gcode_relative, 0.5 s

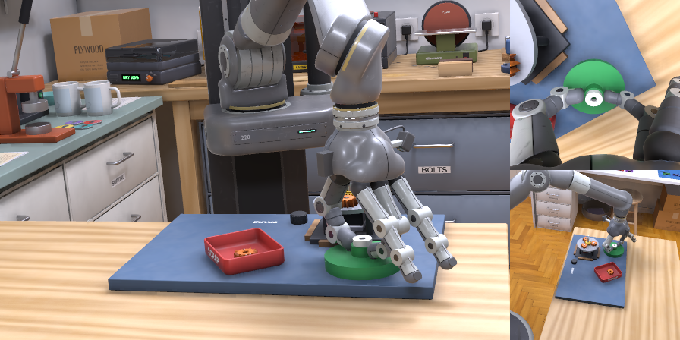R 755 84 39, 0 0 -100, 86 50 0, 29, tips 0 -29 158, 30 124 158, 0 23 160, -30 123 158. Camera 1838 -117 445, -97 6 -25, 8 99 -8

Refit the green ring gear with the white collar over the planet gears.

G91 G1 X-2.4 Y0.9 Z28.8 A0.0 B0.0 C3.5 S11.9
M100 (thumb) 0.0 4.7 -1.0
M100 (index) 0.0 -11.7 9.6
M100 (middle) 0.0 -5.1 -1.3
M100 (ring) 0.0 -13.2 9.0
